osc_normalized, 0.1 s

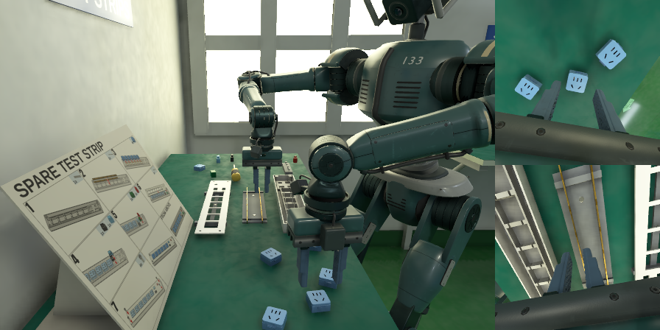R 396 -179 56, 0 0 -100, 86 -51 0, 18. L 540 221 59, 0 -1 -100, -92 39 0, 50. Base. Camera 884 560 402, -49 -82 -30, -86 51 0

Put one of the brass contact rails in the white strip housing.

[0.006, -0.002, -0.041, 0.000, 0.000, 0.000, 0.67, 0.000, 0.000, 0.000, 0.000, 0.000, 0.000, 0.10, 0.000, 0.000, 0.000]
